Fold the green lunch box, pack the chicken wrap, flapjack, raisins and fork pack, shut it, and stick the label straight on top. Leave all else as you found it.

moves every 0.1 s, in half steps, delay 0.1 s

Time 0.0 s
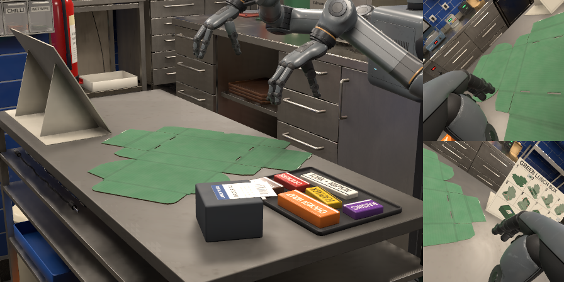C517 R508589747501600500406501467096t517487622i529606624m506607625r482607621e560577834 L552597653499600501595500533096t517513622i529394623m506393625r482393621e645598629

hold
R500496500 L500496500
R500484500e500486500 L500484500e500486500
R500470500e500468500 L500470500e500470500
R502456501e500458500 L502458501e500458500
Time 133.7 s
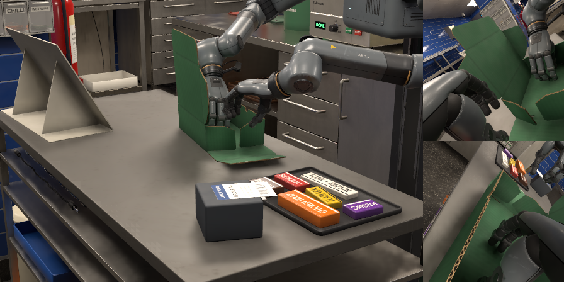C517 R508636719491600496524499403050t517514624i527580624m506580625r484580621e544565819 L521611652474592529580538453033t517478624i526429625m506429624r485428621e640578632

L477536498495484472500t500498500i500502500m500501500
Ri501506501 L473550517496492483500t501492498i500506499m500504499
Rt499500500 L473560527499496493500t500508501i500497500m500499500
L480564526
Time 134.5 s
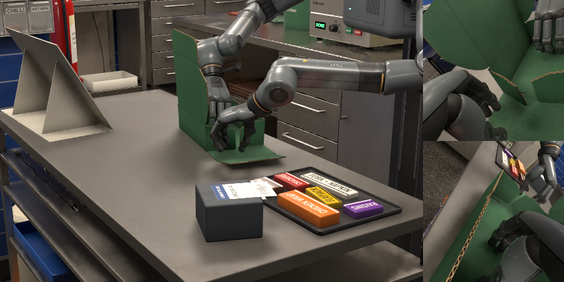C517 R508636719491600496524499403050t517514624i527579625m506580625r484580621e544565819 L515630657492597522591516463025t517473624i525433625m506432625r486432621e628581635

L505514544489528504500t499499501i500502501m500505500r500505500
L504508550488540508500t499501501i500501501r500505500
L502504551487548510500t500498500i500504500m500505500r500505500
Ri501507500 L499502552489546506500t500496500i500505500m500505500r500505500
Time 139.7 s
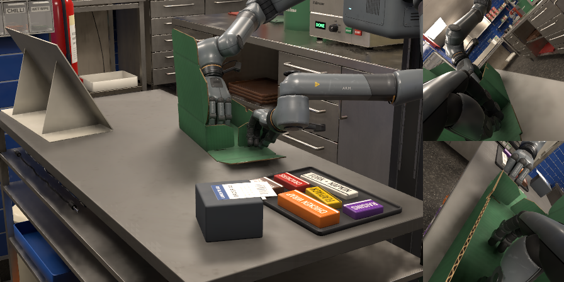C517 R508636719491600496525498403050t517514624i527580625m506580625r484580621e544565819 L532634673475589538522543413000t515456621i524450624m506450624r487449621e634585639

L452502536467508475500t503490496i499508497m500504498
Ri501508500 L456502540464512478500t502498499i500503499m500501499
L464502541465516480500t501504500i500499500m500499500
L477502547475520487500t500503500
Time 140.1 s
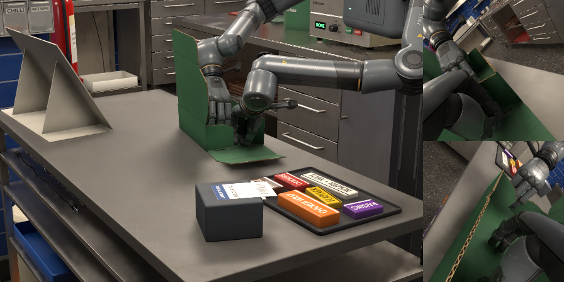C517 R508636719491600496525498403050t517514624i527580625m506580625r484580621e544565819 L524634680494598517521517404000t516458622i524449625m506449624r487449621e617581639

L490502548489524495500e455488513
L499500543498518499500
Rt500497500 L497492527i500501500m500501500
L494472513500496500500t501494498i500504499m500503499
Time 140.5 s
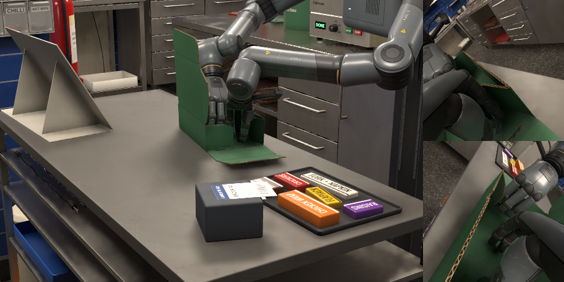C517 R508636719491600496525499403050t517514624i527580625m506580625r484580621e544565819 L522634690499600508508508401000t515460622i524448625m506449625r487449621e607578642

L493442501500486500500t503480492i499512495m500507497
L494422493500482500500t502486495i499508497m500505498
L496416489502480501500t501495499i500503499m500502499
L501430474504480500500t501503501i500499500m500500499
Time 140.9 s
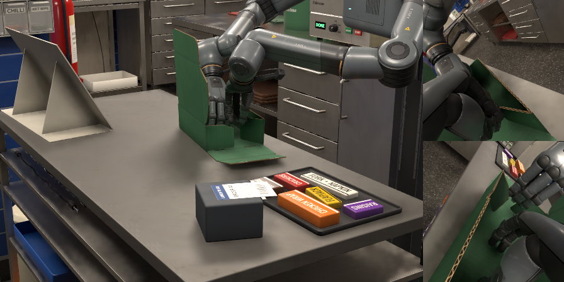C517 R508636719491600496524498403050t517513623i527580624m506580625r484580621e544565819 L522623690498600508516508402000t515457621i524450624m506450625r487449621e608577639

L508452447508482501500m500500499
Rt500497501 L518476420512484503500
L524492401515484505500m500501500
L526500391515484505500
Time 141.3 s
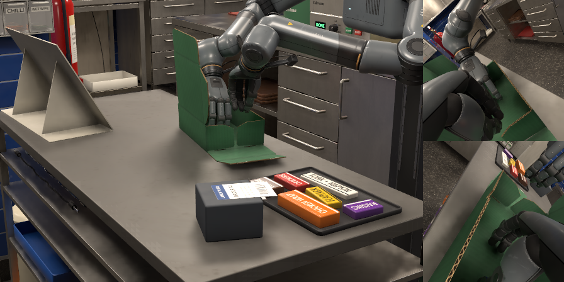C517 R508636719491600496524498403051t517514624i527581625m506580625r484580621e544565819 L525611678494599514530515406000t516460622i524448625m506449624r487449621e616574633

Ri501506500 L525502389516484503500i500501500
Ri500505501 L518502414514486504500
Rt500502500i500500501m500499500 L507502459t500499500
Rt500508499i500496500m500497500
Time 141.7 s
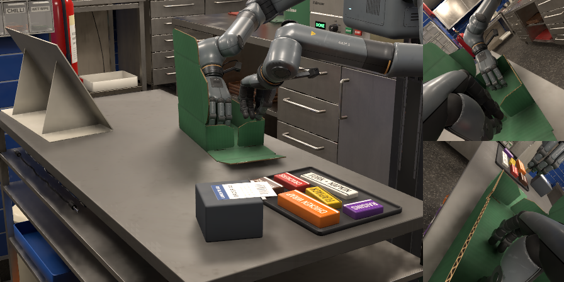C517 R508636719491600497524499403052t517513624i527581625m506580625r484580621e543565819 L530610658488596524540526412000t516460622i524448625m506449625r487449621e629573629

Rt501514498i499493499m500496499 Li500502500
Rt501514498 L496504500
Rt501510499m500499500 Lt501499500i500502499
Rt501502500i500495500m500502500 L496502494504500500500r500499500
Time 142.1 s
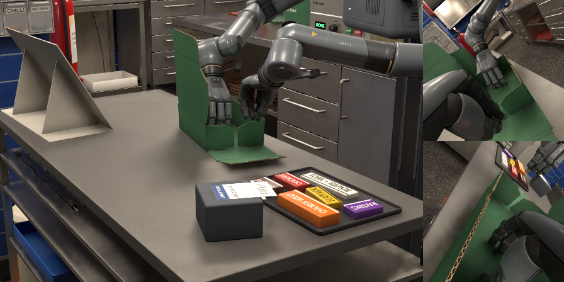C517 R508636719491600496524498403044t516519623i527581624m506577624r484580621e544565819 L530610658489597523540526412000t516460622i524448625m506449625r487449621e630573629

Rt501498500i500497500 L495500472523500508500t500505501i501494501m500493501r499492501
Rt500497500i500498500m500502500 L497504446542502519500t500518502i502481502m500482502r498482501
Rt500496501 L503522438544506519500t500525501i502475501m500473500r498479501
Rt500495501 L510542443534508513500t501521500i502482499r498480499
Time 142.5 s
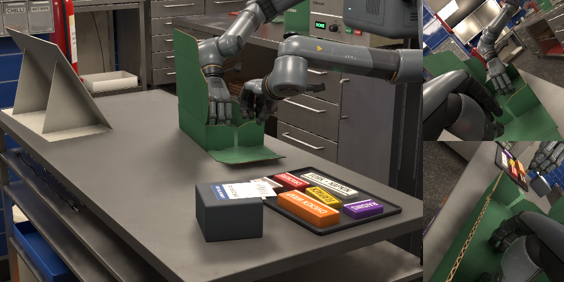C517 R508636718491600496524498403043t516520622i527580624m506579624r484580621e544565819 L530611651481589542536546419017t516470624i525437626m506437626r486436622e629575631

Ri500499501 L512566462521510507500i501488498m500488499
L512580479511512505500r499493499
Rm500501501 L504582500507508503500
Rt500495500 L495570515504502500500
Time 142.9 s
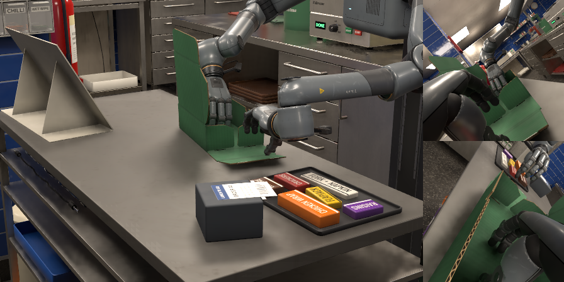C517 R508636718491600496524498403043t516519623i526579624m506579624r484580621e544565819 L533622644479580556527560424048t517486623i526422625m506421625r485421621e621579635

L486544537
L477516553
L478506560e509514510
Rt501497501 L479506558500500500500e507512510
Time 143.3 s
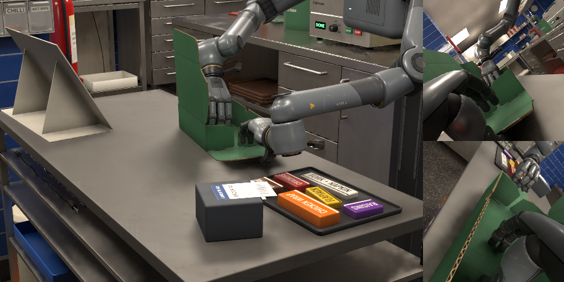C517 R508636718492600495524497403046t516517623i527579625m506580625r484580621e544565819 L530631653480579558526561425048t517485623i527421625m506421625r484420621e617582640

L478506554t500503501
L480504550
L481502548t500504501
L482498547
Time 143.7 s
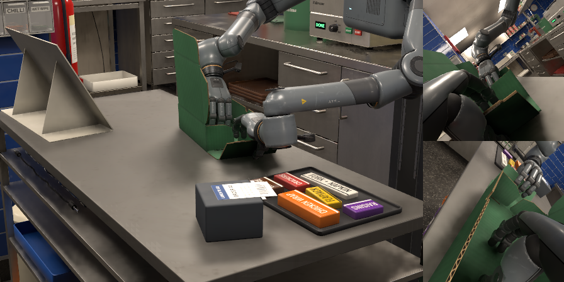C517 R508636718491600496524498403046t516517623i526579625m506580625r484580621e544565819 L526631663480579558525561425049t517486623i527421625m506421625r484420621e618584642

Ri500501500 L484484541
L485468533496498498500t500501500
L485458533489500495500
L485456539485500494500
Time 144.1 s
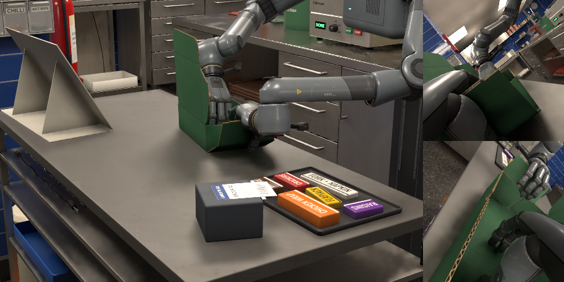C517 R508636718491600496525498403046t516517623i527579624m506580625r484580621e544565819 L524626671480580556526559424053t517490624i527421625m506421625r484420621e620585643

L480460546481500494500t500497500
L480468546481500494500t500496500
L485480528486500496500t500495500
Lt500494500
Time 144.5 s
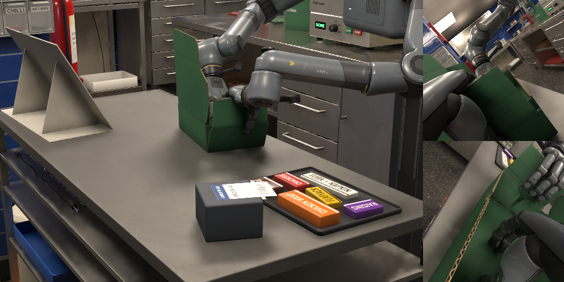C517 R508636718491600496525498403046t516517623i527580624m506580625r484580621e544565819 L521619680484588545528548417054t517491624i527421625m506421625r484420621e620584641

L497500501t500493500
hold
Lt500494500
hold
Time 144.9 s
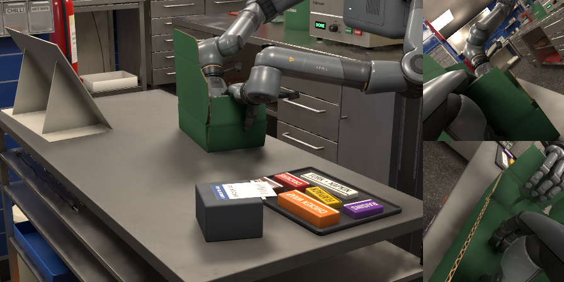C517 R508636718491600496525498403046t516517623i527580624m506580625r484580621e544565819 L521618680484588544529547416051t516488624i527421625m506421625r484420621e619583640

Lt501495499
L499500493503500499500
L507490468506500501500e510492487
L516480444510500502500e518486479
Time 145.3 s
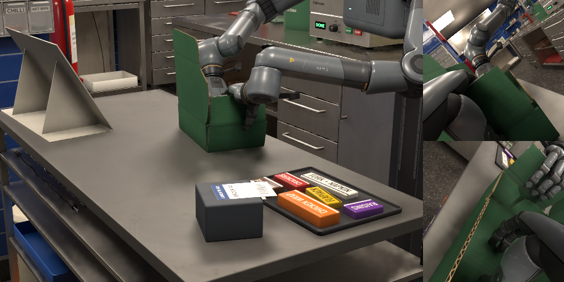C517 R508636718491600496525498403046t516517623i527580624m506580625r484580621e544565819 L521618679484588545529548417048t517485623i527421625m506421625r484420621e620583640

L520470430509500504500
L521468428510500502500t500499500
L521464426508500501500t500500501
L522468425t500502500
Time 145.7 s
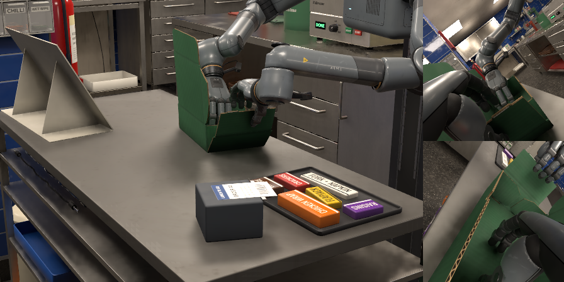C517 R508636718491600496525498403046t516517623i527580624m506580625r484580621e544565819 L526611664482584551527555421046t517483623i527421625m506421625r484420621e623580636

L524482421t500503500
L525498419498500499500
L525506417496500498500
L523510423495500496500
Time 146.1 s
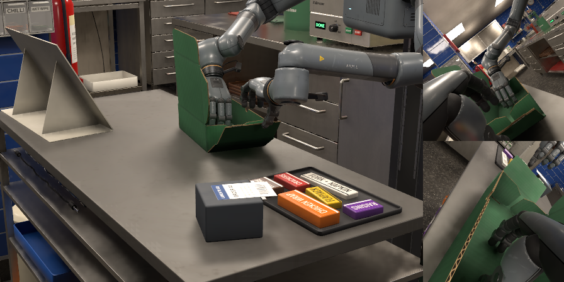C517 R508636718491600496525498403046t516517623i527580624m506580625r484580621e544565819 L531607649481584552527555421049t517486623i527421625m506421625r484420621e626576632

L511506455
hold
L496502500
hold
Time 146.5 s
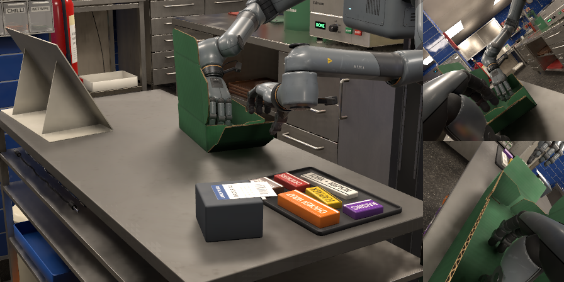C517 R508636718491600496525498403046t516517623i527580624m506580625r484580621e544565819 L535608639483585550528553420049t517486623i527421625m506421625r484420621e626574630

L497510497500500500500t500503500i500497500m500497499r500498500
L496538485502500501500t500505500i501495500m500494499r500495500
L495562476t500505500m500495500
L492570488502500501500
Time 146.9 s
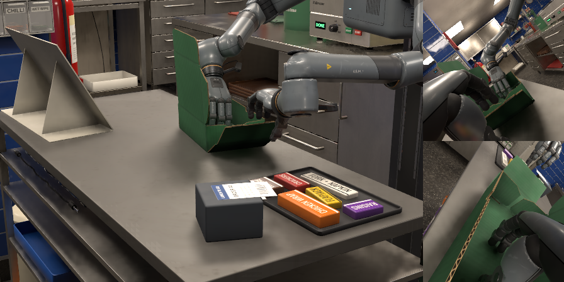C517 R508636718491600496525498403046t516517623i527580624m506580625r484580621e543565818 L535611637482584550528554420054t517488623i527418625m506418624r484418621e624574631

L488562508504500502500i500499500
L483536528505500502500e488510512
L481510544506498501500e503510508
L476488555506498501500
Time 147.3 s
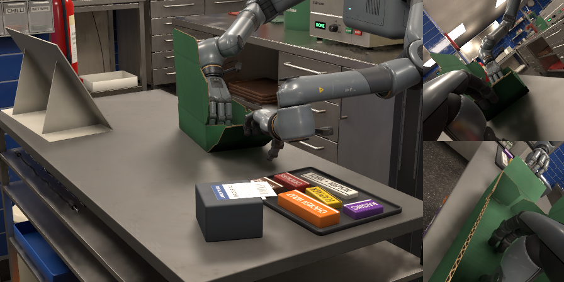C517 R508636718491600496525498403046t516517623i527580624m506580625r484580621e544565819 L533623640481582554527557422060t517492623i527416625m506415625r484415621e619576634

L473476562507500503500
L469470565507500503500
L468474569508500501500
L466480568508500501500
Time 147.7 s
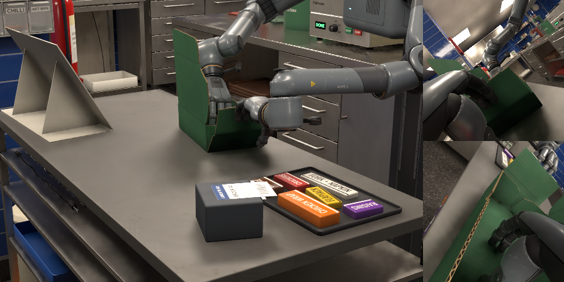C517 R508636718491600496525498403046t516517623i527580624m506580625r484580621e544565818 L527618653479579558526561426060t517492623i527416625m506415625r484415621e620580636

L462490566509500504500
L460502561509500504500
L460512557507500503500
L462518551505500502500
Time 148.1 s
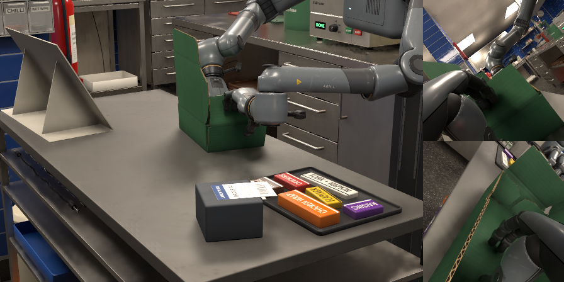C517 R508636718491600496525498403046t516517623i527580624m506580625r484580621e544565818 L520616667478574563525567430060t517492623i527416625m506415625r484415621e617583641

L466516546504500502500i500499500e475506517
L475512537e485502509
L483510530496500498500
L487508525493500497500
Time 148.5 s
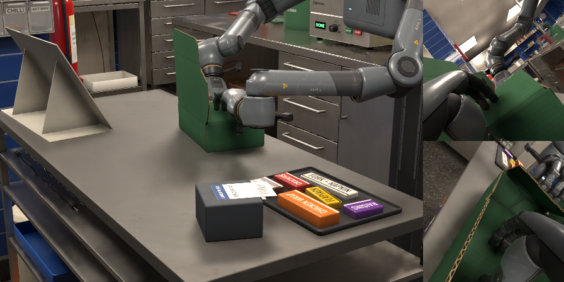C517 R508636718491600496525498403046t516517623i527579624m506580625r484580621e543565819 L514618676477573565524569431059t517492623i527415625m506417624r484415621e612584645

L488508521491500496500m500497501
L492506514
L494506508496500498500
hold
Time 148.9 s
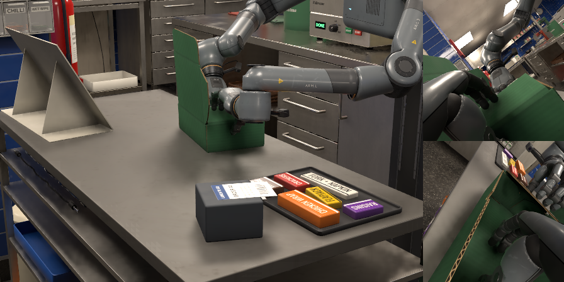C517 R508636718491600496524498403046t516517623i527580624m506580625r484580621e543565819 L513619679478576561525565428061t517492623i527415625m506414625r484415621e611584646

hold
L497504501497500497500t500499500i500501500r500501500
L497506503487500494500t500495500i500505500m500505500r500505500
L494508504477500492500
